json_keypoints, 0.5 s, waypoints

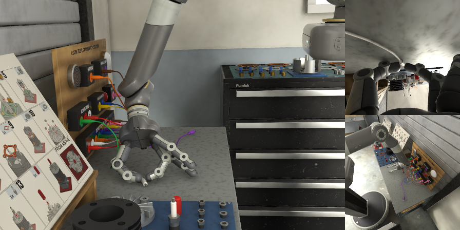R 561 253 12, -24 62 -75, -97 -23 13, 8, tips 0 -17 158, 30 125 157, 0 14 160, -30 124 157. Base. Camera 275 1131 411, 22 -94 -24, -97 -22 -3
{"arm": {"points": [590.3, 179.1, 101.2, 574.6, 256.4, 9.8, 547.5, 250.1, 13.3], "thumb": [0.0, -16.9, 157.6], "index": [30.3, 124.5, 157.1], "middle": [0.0, 14.4, 160.1], "ring": [-30.3, 124.4, 156.7]}, "base": [0.0, 0.0, 0.000]}

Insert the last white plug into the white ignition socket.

{"arm": {"points": [590.7, 179.4, 98.3, 570.8, 255.7, 7.3, 551.5, 251.0, 9.8], "thumb": [0.0, -2.4, 150.3], "index": [30.3, 120.5, 161.1], "middle": [0.0, -9.2, 146.9], "ring": [-30.3, 120.4, 160.7]}, "base": [-0.1, 0.0, 0.000]}
